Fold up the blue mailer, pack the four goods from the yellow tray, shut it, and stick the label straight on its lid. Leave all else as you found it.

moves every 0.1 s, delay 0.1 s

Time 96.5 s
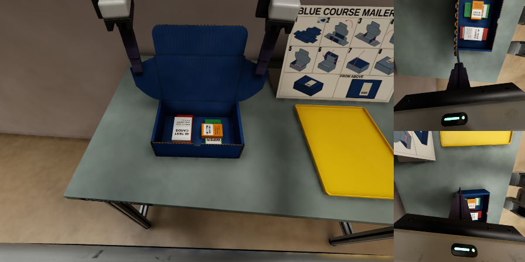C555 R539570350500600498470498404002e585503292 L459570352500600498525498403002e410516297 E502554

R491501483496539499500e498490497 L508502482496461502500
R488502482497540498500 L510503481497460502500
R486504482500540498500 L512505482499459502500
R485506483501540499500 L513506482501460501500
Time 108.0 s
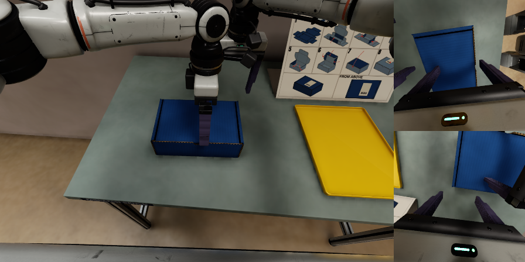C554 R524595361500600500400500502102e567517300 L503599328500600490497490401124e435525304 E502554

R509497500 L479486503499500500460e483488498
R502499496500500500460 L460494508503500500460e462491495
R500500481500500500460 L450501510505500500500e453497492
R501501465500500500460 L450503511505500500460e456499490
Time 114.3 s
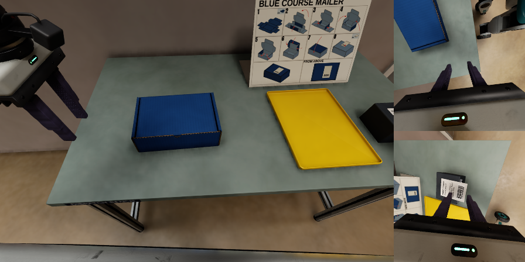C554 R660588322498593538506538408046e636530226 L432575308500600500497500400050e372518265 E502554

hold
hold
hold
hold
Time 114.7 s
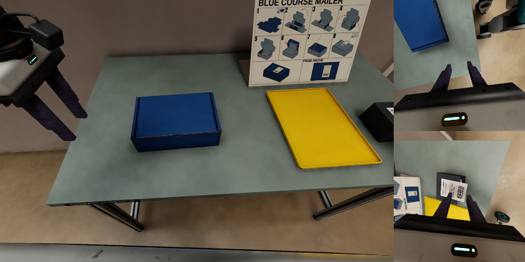C555 R659588322498593537506537407046e636530226 L432575308500600500497500400050e372518264 E502554

hold
R499509503
R499518506
R499521506
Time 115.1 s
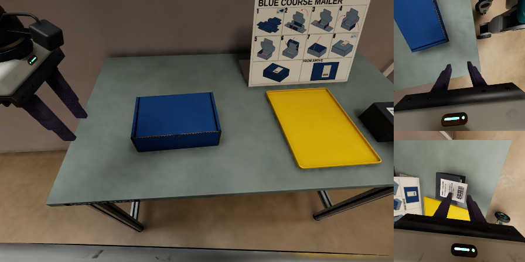C554 R659590323498593537506537407046e636530227 L432575308501600500497500400050e372518264 E502554

R499521506
R499521506
R499519507
R499507507
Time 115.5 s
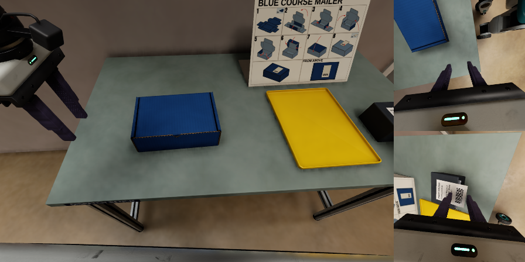C555 R659599325498593537506537407046e636529230 L432575308500600500497500400050e372518264 E502554

R499496506
R499491505
R499490506501499500460
R500493504500499500460
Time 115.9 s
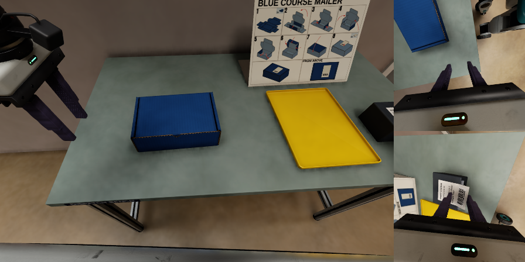C554 R658599328498593537506537407046e636528233 L432575308500600500497500400050e372518264 E502554

R500495502500500500460
R500496502501500500460
R500499502501500500479
hold
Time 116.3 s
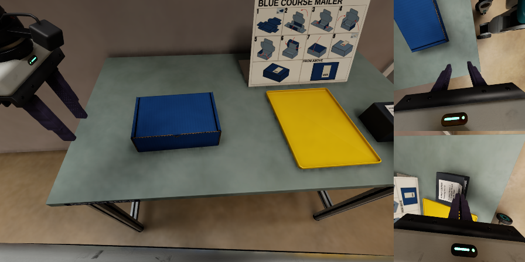C555 R658597329497593538506538408002e636528233 L432575308500600500497500400050e372518264 E502554

R501499499
R501495499
R501488500
R500483503
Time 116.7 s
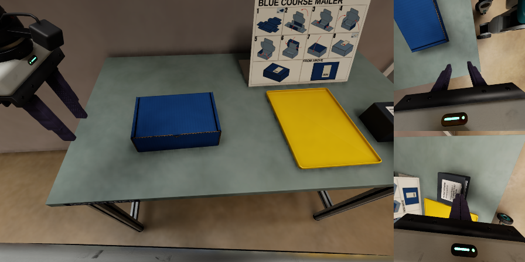C555 R658595329497592538506538408000e636528233 L432575308500600500497500400050e372518264 E502554

R500482507
R499480509
R499478510
R499475510
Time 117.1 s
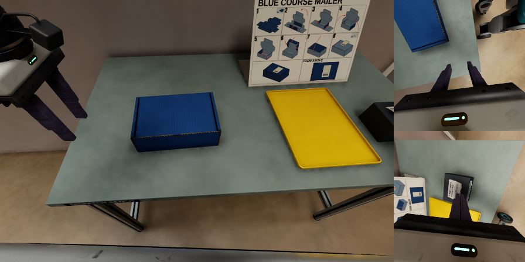C555 R658588332497593538506538408000e635526235 L432575308500600500497500400050e372518264 E502554

R499472511
R500467509e496486512
R500467506
R500479503
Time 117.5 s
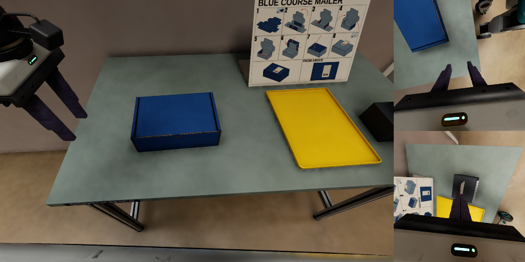C555 R658573336497593538506538408000e634521240 L432575308500600500497500400050e372518264 E502554

R500494501
hold
R500500500
R495500500
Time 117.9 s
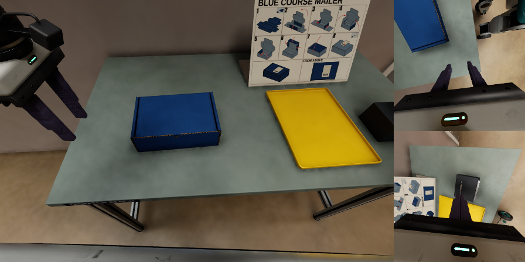C555 R658569337497593538506538408000e633519242 L432575308500600500497500400050e372518264 E502554

R474500502
R452500504501500500500
R442500505502499500500
R441500505502499501500
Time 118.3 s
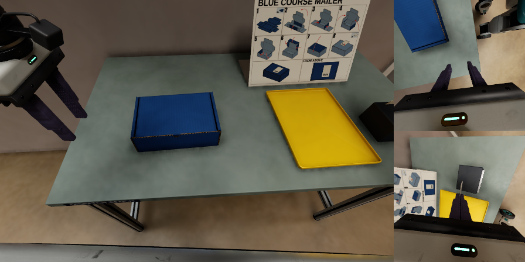C555 R644569338498592539506539408000e634520239 L432575308500600500497500400050e372518264 E502554

R441500504502499501500
R441500504502499501500e499495502
R440500505502499501500
R440500505502499501500
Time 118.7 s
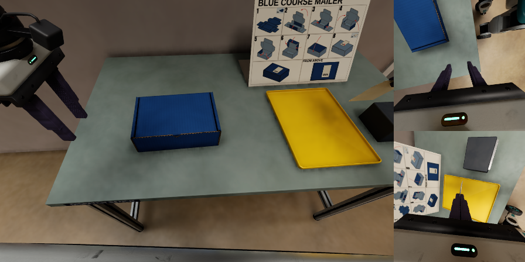C555 R617569340497591542507542410000e634521238 L432575308500600500497500400050e372518264 E502554

R441501505502499501500
R441500505502499501500
R441500504502499501500e489483524
R441500504
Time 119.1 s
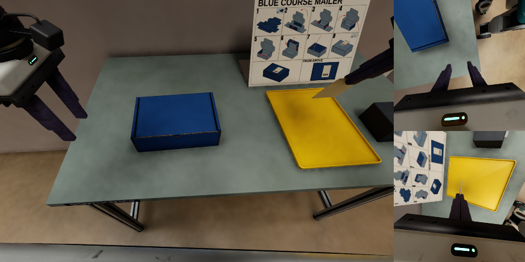C555 R590569342497589545508545411000e632516246 L432575308500600500497500400050e372518264 E502554

R441499505502500501500
R441501505502499501500
R441500505502499501500e475481533
R441500505502499501500
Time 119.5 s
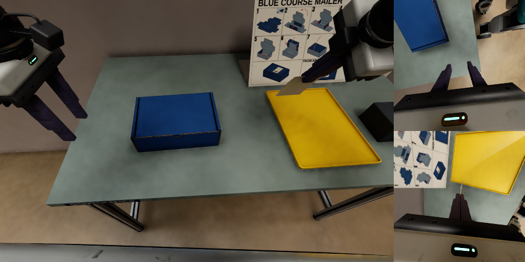C555 R564570344496588547508547412000e624508260 L432575308500600500497500400050e372518264 E502554

R441499505503499501500
R441500504
R442500505502499500500e459486532
R441500505502499500500e455486529
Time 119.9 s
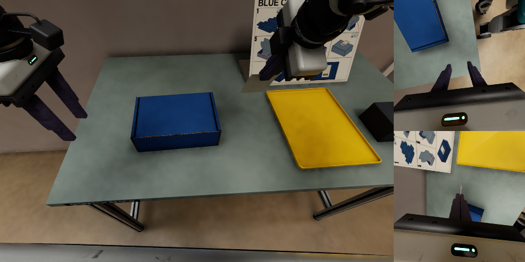C555 R538570346495587550509550414000e609501275 L432575308500600500497500400050e372518264 E502554

R441499505503499501500
R441500504
R442500505
R441500505
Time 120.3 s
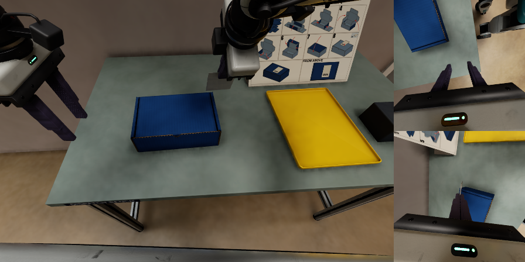C555 R511570348495585552509552415000e587497288 L432575308500600500497500400050e372518264 E502554

R441500505
R445499504e449501508
R467499502
hold
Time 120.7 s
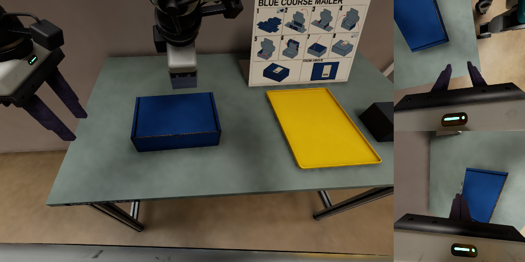C555 R487569349495585552509552415000e563498294 L432575308500600500497500400050e372518264 E502554

R501500501501500501500
hold
hold
hold
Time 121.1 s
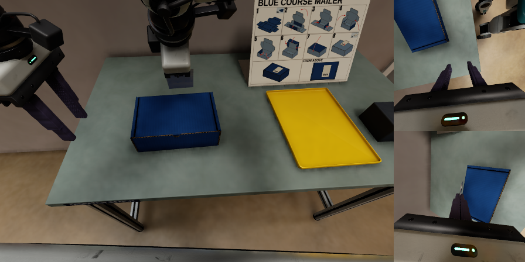C555 R486569350494585552509553415000e561498294 L432575308500600500497500400050e372518264 E502554

R501500500
R501509496
R501525489
R501530485
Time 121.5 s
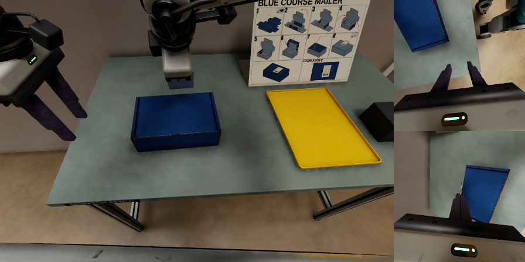C555 R486571349494585552509553416000e561498294 L432575308500600500497500400050e372518264 E502554

R501522486
R501516486
R501517484
R501519484
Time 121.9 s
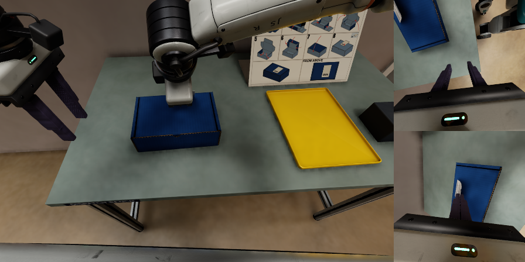C555 R487582342494585553509553416000e561501295 L432575308501600500497500400050e372518264 E502554

R502521485
R502521486
R501520488
R500514492500500500524
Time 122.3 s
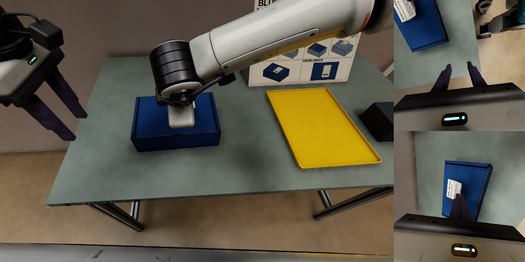C555 R487592335494585553509553416000e560504297 L432575308500600500497500400050e372518264 E502554

R500506496
hold
hold
hold
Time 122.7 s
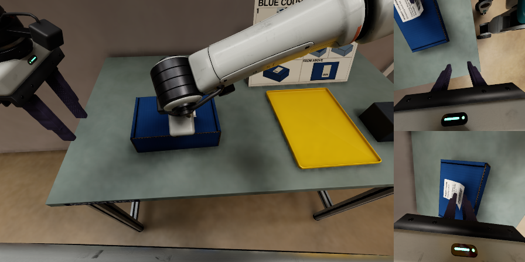C555 R487594333494585553509553416024e560506297 L432575308500600500497500400050e372518264 E502554

hold
R500500502495500499516
R500500504486500498500
R500501505479500498515
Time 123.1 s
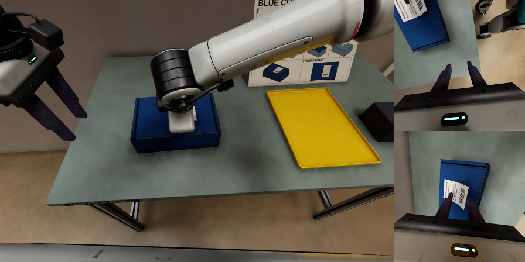C554 R487594334495588547510548413040e560506297 L432575308500600500497500400050e372518264 E502554

R500502506477500498500
R499504505478500498507
R499505503480500498500
R499505500481499498500
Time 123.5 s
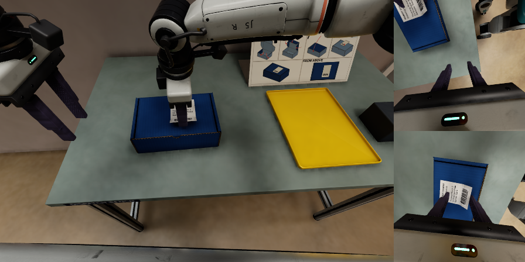C555 R487595336499599515510515402063e558512299 L432575308500600500497500400050e372518264 E502554

R500505499482499498500
R500504498487500499500
R500502499494500500500
R500502500
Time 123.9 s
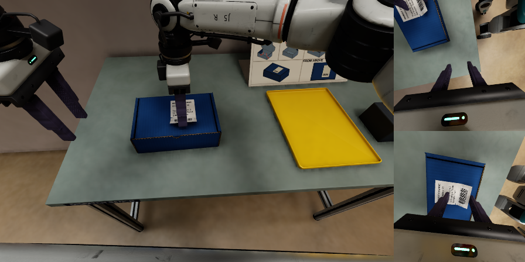C555 R487597336501600492511492401063e549521300 L432575308500600500497500400050e372518264 E502554

R500505500
R500508500
R500508501
R501506501
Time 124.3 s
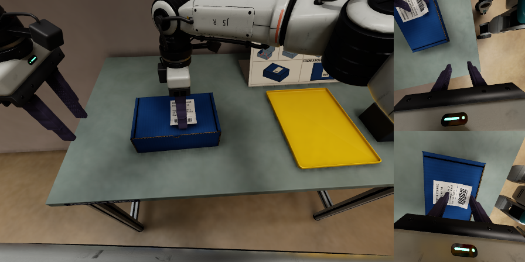C554 R487599335501600491511491401063e549522300 L432575308500600500497500400050e372518264 E502554

hold
hold
R501498501
R501492500
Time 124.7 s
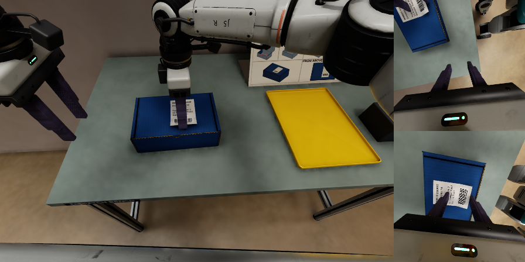C554 R487599336500600492511492401063e549522300 L432575308500600500497500400050e372518265 E502554

R501489494
R501491488501500500483
R501494495506500500500
R500497505510500501500
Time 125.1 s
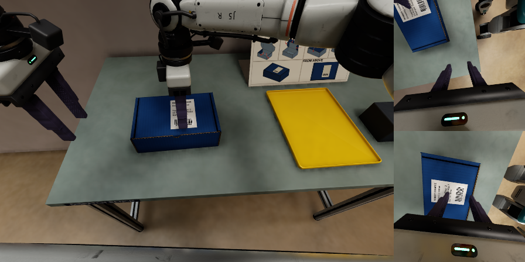C554 R488596333500600494511494401062e551519300 L432575308501600500497500400050e372518264 E502554

R499500512508500501500
R498504514
R498517510
R499526504
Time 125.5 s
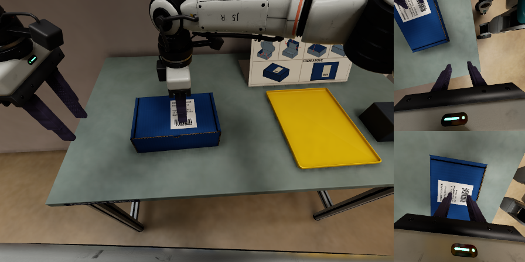C554 R487597338499600503511503401046e553517300 L432575308500600500497500400050e372518264 E502554

R500518501
R501509499
R501500499
R501491501
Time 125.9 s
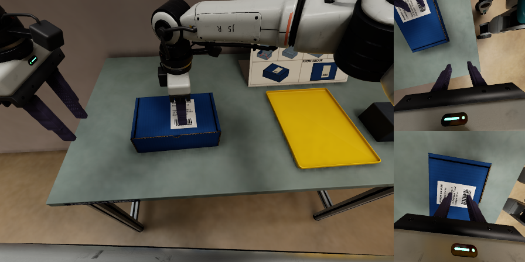C554 R487601338499600503511503401045e552520300 L432575308500600500497500400050e372518265 E502554

R500490509
R498498515
R498511511
R499517505
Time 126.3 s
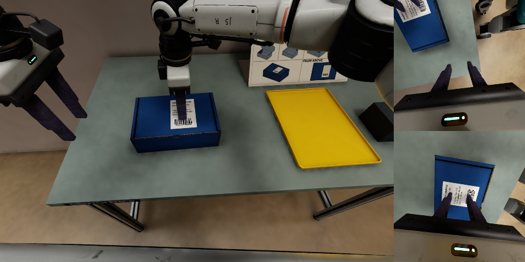C554 R486599342499600502511502401046e550520300 L432575308500600500497500400050e372518264 E502554

R500512501
R500510500
R500500500
R500491501
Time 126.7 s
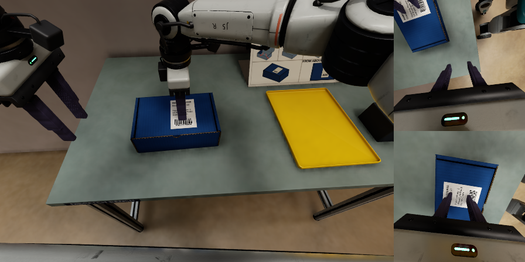C554 R486600343500600503511503401046e549522300 L432575308500600500497500400050e372518265 E502554

R499491509
R499499515
R499511511
R499517505
